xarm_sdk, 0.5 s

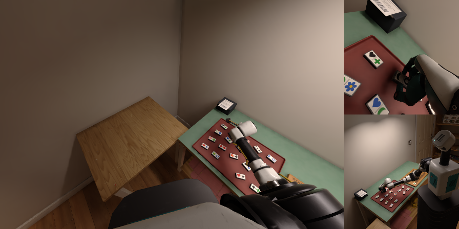R 402 -562 34, 0 0 -100, 63 -78 0, 13, tips 17 27 107, 17 66 108, 6 44 65, -10 41 58, -21 41 53. Base. Camera 68 -22 744, 64 -14 -75, -21 -98 0
arm.set_servo_cartesian([402.2, -561.7, 34.2, 179.7, -0.1, 39.1])
arm.set_gripper_position(113)
arm.move_thumb(17.3, 26.9, 106.7)
arm.move_index(17.4, 65.5, 108.2)
arm.move_middle(6.3, 43.8, 65.1)
arm.move_ring(-9.6, 40.7, 57.8)
arm.move_little(-21.5, 40.8, 52.7)
base.move(0.0, 0.0, 0.0)

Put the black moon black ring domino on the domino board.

arm.set_servo_cartesian([335.6, -543.4, 57.2, 180.1, 0.1, 58.5])
arm.set_gripper_position(0)
arm.move_thumb(17.4, 32.3, 104.9)
arm.move_index(18.6, 58.5, 105.4)
arm.move_middle(6.3, 44.8, 62.7)
arm.move_ring(-10.4, 42.7, 56.0)
arm.move_little(-21.5, 42.0, 50.4)
